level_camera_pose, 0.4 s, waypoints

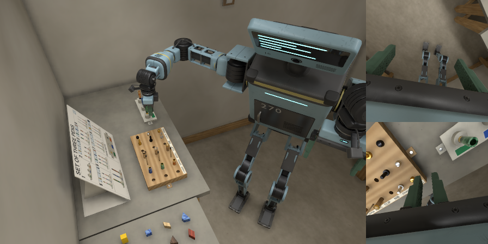R -184 860 1002, 0 100 1, -1 -1 100, 19. L 395 576 444, 0 100 0, -85 0 53, 110. Base. Camera 988, -1 68 73, 100 2 0
R454715500500600501499499600019 L599644361500600500415500553110 B500500500

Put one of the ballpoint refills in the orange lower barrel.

R470714466500600500499500600019
